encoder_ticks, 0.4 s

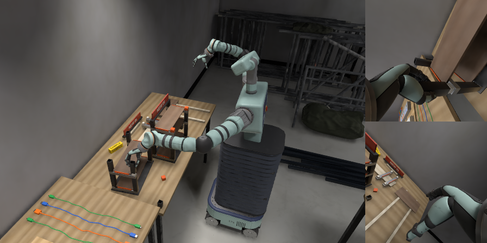R joints 89 93 -46 114 123 -104 78, 468 -308 470, -1 0 -100, 100 0 -1, 81, tips 13 -10 103, 18 89 104, 3 90 105. L joints 57 83 -53 73 75 -61 32, 578 599 238, -4 42 -91, -99 -12 -1, 20, tips 13 -23 104, 18 -55 106, 3 -56 105. Torso joints 233. Base. Camera -44 1536 1336, 27 -76 -59, -94 -34 1
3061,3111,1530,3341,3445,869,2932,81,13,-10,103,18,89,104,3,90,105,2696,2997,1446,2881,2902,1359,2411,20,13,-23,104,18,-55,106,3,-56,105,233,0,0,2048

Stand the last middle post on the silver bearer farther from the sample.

3061,3111,1530,3341,3445,869,2932,81,13,-10,103,18,89,104,3,90,105,2687,2991,1444,2879,2888,1371,2416,5,14,-39,100,17,-43,102,3,-52,104,233,0,0,2048
